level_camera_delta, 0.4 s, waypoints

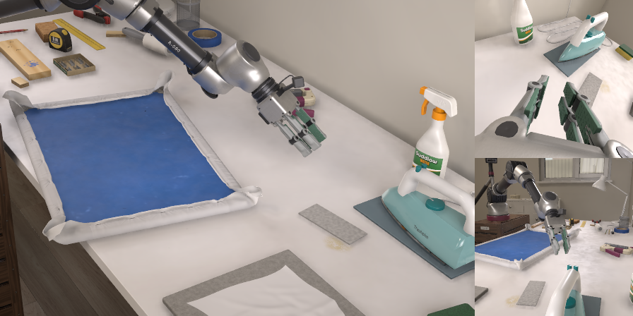R 208 883 1597, 70 66 -28, -38 1 -92, 31. Camera 998, 2 51 86, 100 -4 0

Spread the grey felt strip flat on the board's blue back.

R516525389497517493500
